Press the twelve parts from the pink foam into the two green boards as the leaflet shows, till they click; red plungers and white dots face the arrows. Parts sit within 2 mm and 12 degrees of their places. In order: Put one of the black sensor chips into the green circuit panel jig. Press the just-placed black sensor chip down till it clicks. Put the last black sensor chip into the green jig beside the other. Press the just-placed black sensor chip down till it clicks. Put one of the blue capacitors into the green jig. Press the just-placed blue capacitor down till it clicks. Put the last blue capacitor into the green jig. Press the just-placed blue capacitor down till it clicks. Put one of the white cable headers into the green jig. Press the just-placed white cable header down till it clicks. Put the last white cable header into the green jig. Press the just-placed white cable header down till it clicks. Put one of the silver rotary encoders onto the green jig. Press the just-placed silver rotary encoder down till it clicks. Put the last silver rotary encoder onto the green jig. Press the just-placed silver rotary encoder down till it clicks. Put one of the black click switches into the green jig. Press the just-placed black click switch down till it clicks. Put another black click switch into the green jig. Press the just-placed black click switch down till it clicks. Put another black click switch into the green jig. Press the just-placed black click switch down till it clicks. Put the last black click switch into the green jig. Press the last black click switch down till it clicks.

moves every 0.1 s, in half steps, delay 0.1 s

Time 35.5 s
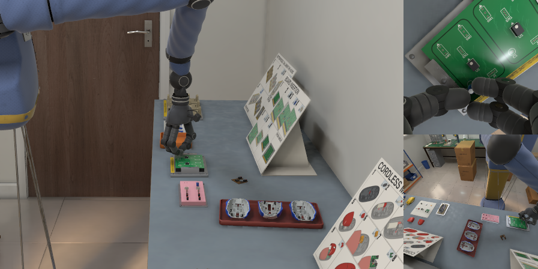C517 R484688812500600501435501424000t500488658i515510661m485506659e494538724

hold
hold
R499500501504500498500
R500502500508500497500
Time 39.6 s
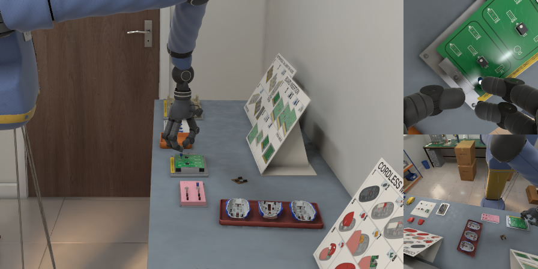C517 R486684814500600500432500427014t500482658i515522666m485516660e493535725

R520486404500552500500e520498399
R523494386500562500500e518506386
R526498374500568500500e514512372
R527498370500572500500e508516364
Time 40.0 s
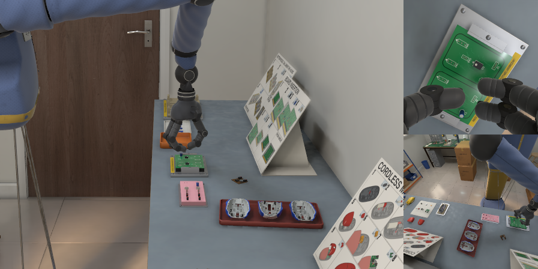C517 R491681794501600500409501458012t500482658i515517660m485516660e497534703

R527498370500572500500e501516360
R526500374500568500500e493516371
R523502383500564500500e488516377
R518512403499554499500e487522401
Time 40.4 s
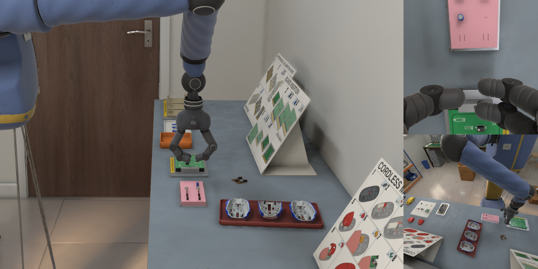C517 R497681765502600501401502511012t500482658i515517660m485516660e497537673

R516520423499544499500e488524427
R509528451499528499500e494526459
R505528474500514500500
R501524490500506500500
